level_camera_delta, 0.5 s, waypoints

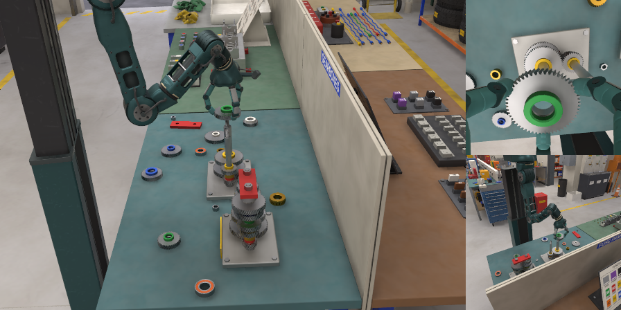R -41 667 1435, 0 100 0, -58 0 -81, 73, tips 0 -45 152, 39 22 152, -39 23 152. Base. Camera 914, -2 50 87, 100 4 0

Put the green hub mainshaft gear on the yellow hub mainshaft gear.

R499567500493500504485t500540484i453471472m547473474 B500500500
